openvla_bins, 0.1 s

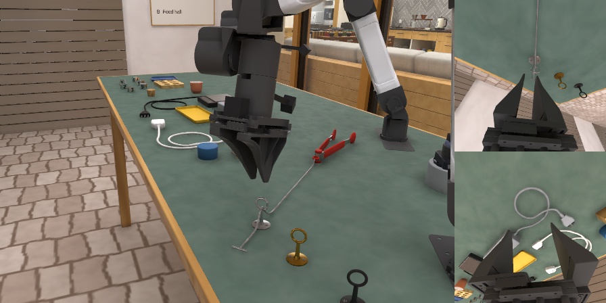R 122 -168 1074, 1 94 34, -19 33 -92, 75. L 52 35 606, -13 98 13, 77 18 -61, 21. Camera 320, 1 -94 -34

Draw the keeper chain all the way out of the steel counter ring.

128 128 128 128 128 128 255 132 128 133 125 110 127 72
